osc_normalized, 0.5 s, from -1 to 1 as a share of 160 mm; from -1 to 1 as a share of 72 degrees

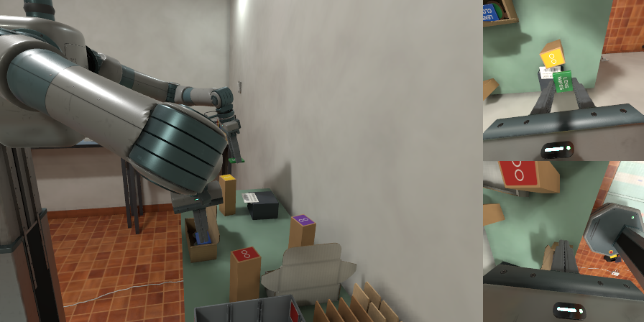R 446 -142 143, 13 18 -98, -99 -5 -14, 0. L 625 279 238, 25 3 -97, -9 100 1, 45. Base. Camera 381 -886 619, 21 93 -31, 98 -21 3

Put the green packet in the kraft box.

[0.000, 0.000, 0.000, 0.000, 0.000, 0.000, 0.92, -0.547, -0.490, -0.003, -0.003, -0.001, -0.008, 0.34, 0.000, 0.000, 0.000]
